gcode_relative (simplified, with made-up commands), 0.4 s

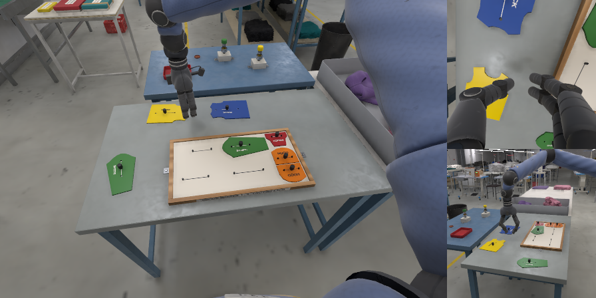R 810 29 79, -3 -3 -100, -98 -18 4, 28, tips 0 -26 177, 15 25 178, -15 25 178. Base. Camera 135 -15 606, 65 -10 -76, -15 -99 0

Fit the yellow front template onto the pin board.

G91 G1 X59.9 Y69.2 Z-1.1 A0.8 B-0.6 C-0.8 S28.2
